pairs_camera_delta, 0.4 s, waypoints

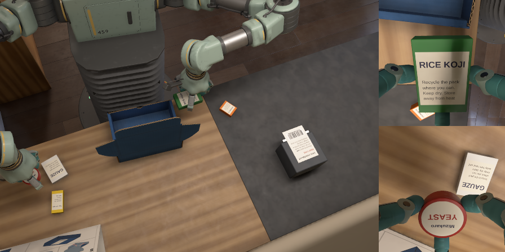R -464 147 1066, -7 40 91, 96 -23 17, 45, tips 0 -30 146, 27 16 146, -26 15 146. L 10 -99 1206, -6 39 92, -78 -59 20, 57, tips 0 39 146, 33 -18 146, -29 -16 145. Base. Camera 2024, 6 -39 -92

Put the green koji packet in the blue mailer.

R: position x=+18 y=-37 z=+14 rotation rx=+0.2 ry=+0.1 rz=+0.0 grip=-15 thumb thumb_x=+0 thumb_y=+13 thumb_z=-5 index index_x=-17 index_y=-12 index_z=-8 middle middle_x=+16 middle_y=-10 middle_z=-6 | L: position x=-107 y=+37 z=-25 rotation rx=-0.3 ry=+1.2 rz=+4.0 grip=-15 thumb thumb_x=+0 thumb_y=-12 thumb_z=-3 index index_x=-12 index_y=+12 index_z=-4 middle middle_x=+8 middle_y=+6 middle_z=-2 | base forward=+0 left=+0 turn_left=+0.0
